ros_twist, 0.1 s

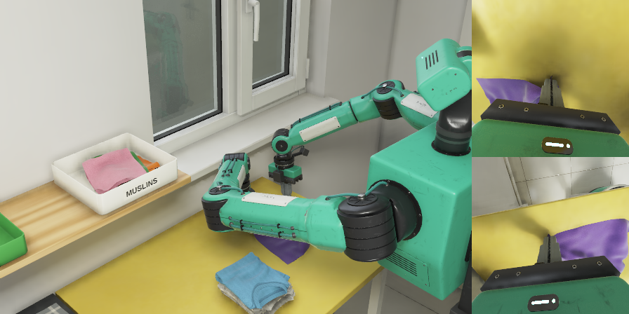R 677 -170 801, -16 1 -99, -98 -8 16, 2. L 659 43 800, -21 1 -98, 92 -34 -20, 2. Base. Camera -458 1077 1907, 65 -58 -49, -67 -75 0

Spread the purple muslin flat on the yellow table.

right_twist: {linear: {x: 0.000, y: 0.000, z: 0.000}, angular: {x: -0.04, y: -0.01, z: 0.00}}
right_gripper: {position: 0.000}
left_twist: {linear: {x: 0.000, y: 0.000, z: 0.000}, angular: {x: 0.00, y: -0.03, z: 0.00}}
left_gripper: {position: 0.004}
cmd_vel: {linear: {x: 0.000, y: 0.000}, angular: {z: 0.00}}
